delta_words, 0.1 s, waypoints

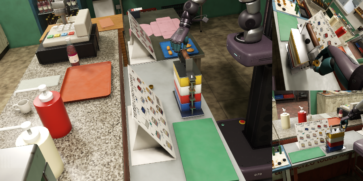R 158 622 1195, 0 100 0, -69 0 -72, 12, tips 11 26 125, 17 61 125, 6 45 69, -10 42 62, -21 41 56. Base. Camera 872, -7 56 82, 99 13 0

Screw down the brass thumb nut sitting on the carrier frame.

R up 1 away 1 tipaway 0 close 12t504500500i498501500m500500499r500500500l500500499 B500500500
